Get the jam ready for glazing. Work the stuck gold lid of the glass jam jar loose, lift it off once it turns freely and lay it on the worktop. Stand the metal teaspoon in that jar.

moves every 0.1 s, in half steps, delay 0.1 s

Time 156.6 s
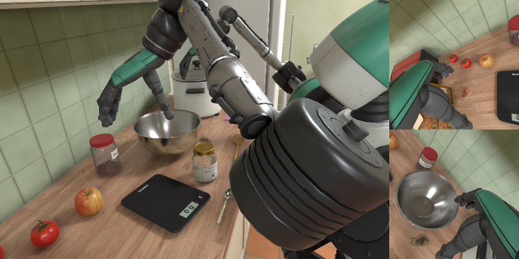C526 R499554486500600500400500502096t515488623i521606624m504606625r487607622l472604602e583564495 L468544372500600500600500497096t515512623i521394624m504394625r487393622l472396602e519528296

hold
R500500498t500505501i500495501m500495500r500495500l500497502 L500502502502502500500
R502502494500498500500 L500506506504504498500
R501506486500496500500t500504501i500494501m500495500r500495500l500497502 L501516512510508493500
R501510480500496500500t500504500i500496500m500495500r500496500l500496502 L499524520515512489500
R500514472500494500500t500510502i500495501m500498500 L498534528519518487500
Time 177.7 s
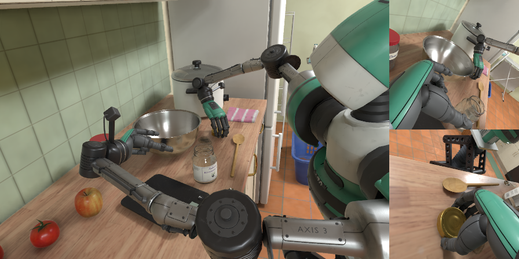C526 R516622506500600499554500416061t515510624i521585625m504585625r487578622l472582609e569548492 L470581414583537542545499411063t515506624i515401625m507457574r490460566l479461560e507573324

R500502500t500499500i500502500m500502500r500503500l500503500 L525508480485488515500t500490497i500512491
R502500500t500499500i500503500m500503500r500503500l500503500 L532512474481484519500t500490491i501513484
R502496500t500495500i500506500m500507500r500507500l500506500 L536512469478482524500t500488483i501511485
R502490500t500489500i500512500m500513501r500513500l501508499 L540512469478482524500t500491486i501510492
R500478500t500488500i500514500m500515501r500515500l501509497e500486496 L542512469476482524500t501490491i501510498
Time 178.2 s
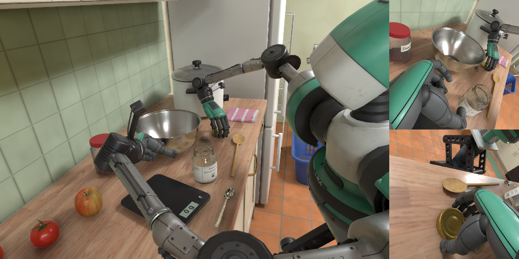C526 R516622506500600500554500416072t515505624i521591625m504591625r487585622l472589609e570548492 L476585408569557544557494418032t516487612i516423608m507457574r490460566l479461560e507573303

R500460500500502500500i500507500m500507500l500508497e504478494 L542514469476482524500t501489497i501505500e515446433
R500444502500504500500t500498500i500499500m500500499e508474493 L542512469476484526500t501489499i500505500
R500432504500510500500i500498500m500496500e512474493 L542514471476484526500t500500499i501503499
R503428508500516500500e514476493 L542518471476482524500t500496498i501509496m500500497r500499498l500499498
R503430510500522500500i500505498e514478493 L540522471476482524500t500502500i500501500m499500500r500499500l500499500
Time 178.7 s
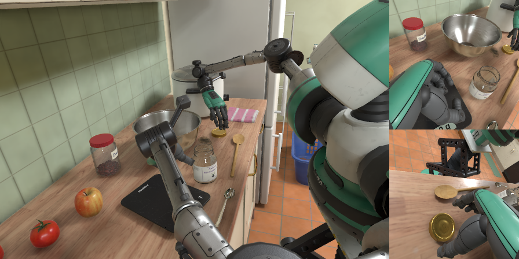C526 R517609507500600500549500413087t515495624i521596627m504599625r487598622l472598606e571543490 L486590400547579539571492430017t517476606i517433607m507457574r490460566l479461560e511559286

R503434512500526500500e514478493 L538526471476482524500t501498501r500500501
R503446514500530500500 L540530471476482524500t500499500i500501501m500500501r500500501
R503458514500534500500 L540532473474482524500t501491497i502509496m500500498r500500498l501500498
R505468514500536500500 L540536473474482524500t500499500i500501500m500499500r501500500l501501500
R505472514500536500500 L540538473476482524500i499496502r500500501
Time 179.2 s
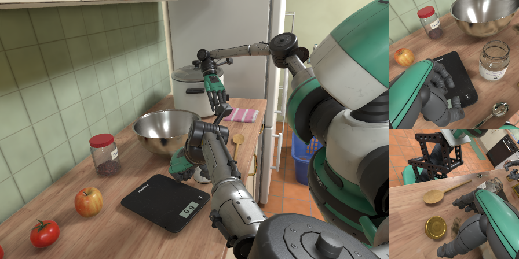C526 R517595510500600500525500403087t515495624i521596627m504598626r487598622l472598606e575538489 L495598392523594526583495445007t518470605i519440605m506457573r490460565l479460559e516545281

R503472514502536500500 L540540473476482526500m500500502
R503474514502534500500e520502503 L538544475476482524500
R503480510500524500500e516504503 L535548478477482522500i500499500
R502490506500516500500e510502503 L531548480481486519500
R500494502 L521536487487490513500
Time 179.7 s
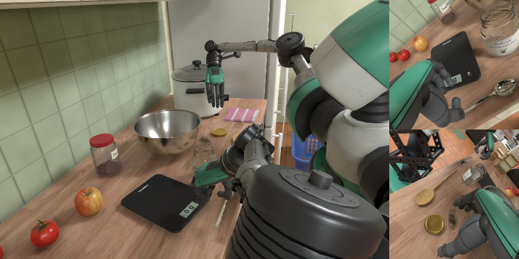C526 R518589513500600500499500400087t515495624i521596627m504598626r487598622l472598606e580538489 L504609386502600510591502458013t517473606i517434608m506457575r490460566l479461560e516538288

R500498500 L513526491491494509500
L506514494
hold
hold
hold
L502510502
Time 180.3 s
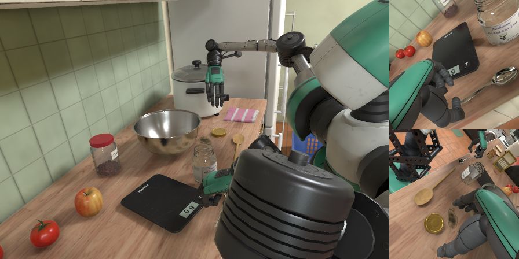C526 R518588513500600501496501400087t515495624i521596627m504598626r487598622l472598606e581538489 L506615383494600502592506462013t517473606i518434608m506457575r490460566l479461560e515537294

L504522500
L504538500500502500500e491514511
L504546500500504500500e489520513
L502542500e489522511
L500532498e493514509
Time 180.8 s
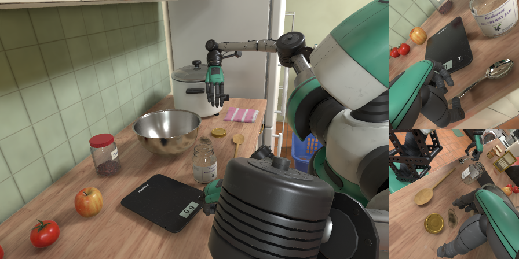C526 R518588513500600500496500400087t515495624i521596627m504598626r487598622l472598606e581538489 L507623383494600502592506461013t517473606i518434608m506457575r490460566l479461560e513540296

L500524498
L500516500
L500510500
L500508500
hold
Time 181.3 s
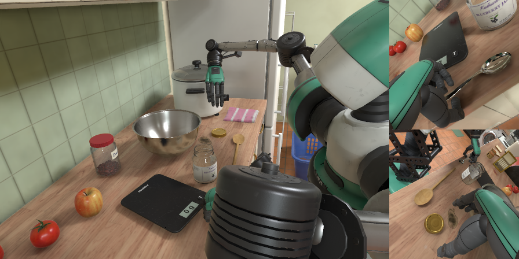C526 R518588513500600501496501400087t515495624i521596627m504598626r487598622l472598606e581538489 L507627383494600503592506461013t517472605i518434608m506457575r490460566l479461560e511543298

hold
L498504498t501499502i500503500
L498502498t501496501i500505500
hold
L498502500i501505500
Lt500498501i500505500
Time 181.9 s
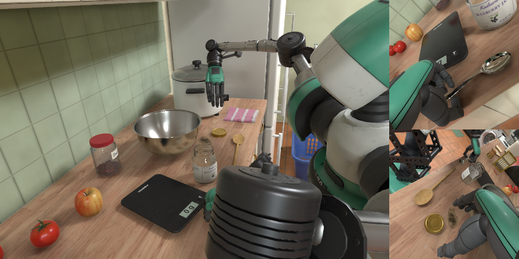C526 R518588513500600500496500400087t515495624i521596627m504598626r487598622l472598606e581538489 L507627383494600503592506461007t517469605i518438608m506457574r490460566l479461560e511543298

L500502500t500498501i500505500
Lt500497501i500505500
Lt500497501i500505500
Lt501497501i501505500
Lt501500500i500501500
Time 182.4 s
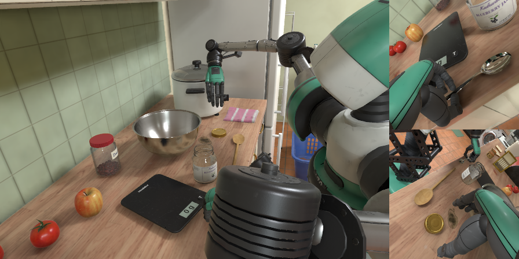C526 R518588513500600500496500400087t515495624i521596627m504598626r487598622l472598606e581538489 L507627383494600503592506461000t517466606i519445608m506457574r490460566l479461560e511543298

Lt501499499i501502499m500500499r500500499l500500499
Lt500497498i500503498m500500497r500500497l500500498
Lt500496499i500504498l500500497
Lm500500497r500500497
Lm500500497r500499497l500499498
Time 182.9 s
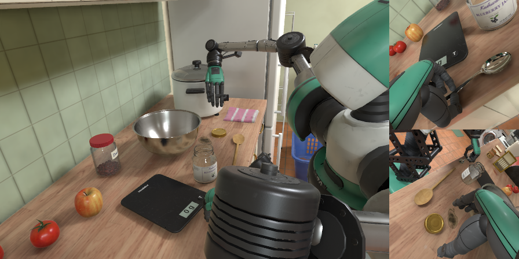C526 R518588513500600500496500400087t515495624i521596627m504598626r487598622l472598606e581538489 L507627383494600503592506461000t517465605i519446607m506457572r490460563l479461557e511543298

L500496498
L500492498
L500486500m500499498l500499499
L500480500
L500474500
